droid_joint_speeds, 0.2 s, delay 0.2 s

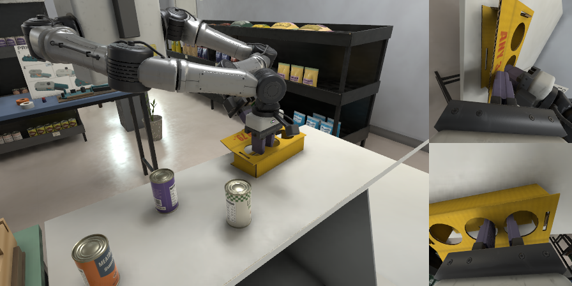R joints 82 -5 -100 49 -87 80 58, 606 73 50, -6 0 -100, -6 -100 1, 24. L joints 61 38 -79 120 -157 81 165, 535 116 88, 71 -6 -70, 70 -6 71, 0. Torso joints 284. Base. Camera 999 -463 411, -66 60 -46, 69 72 -6

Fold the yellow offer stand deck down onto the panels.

[0.00, 0.00, 0.00, 0.01, 0.00, 0.00, 0.01, 1.00, -0.08, 0.06, -0.08, -0.14, -0.04, -0.49, -0.29, 1.00, 0.000, 0.000, 0.000, 0.00]
